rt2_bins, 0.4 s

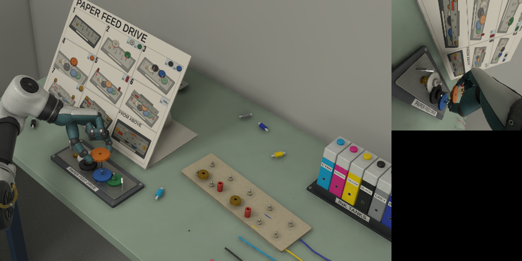R 496 -426 64, -56 -43 -71, 58 -81 3, 26, tips 15 18 124, 15 73 126, 7 45 63, -10 42 56, -22 42 51. Base. Camera -624 -478 1042, 77 -12 -63, -12 -99 5

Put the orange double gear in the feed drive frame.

0 127 127 121 128 128 128 227 128 128 128 128 128 128 128 128 128 128 128 128 128 128 128 128 128 128
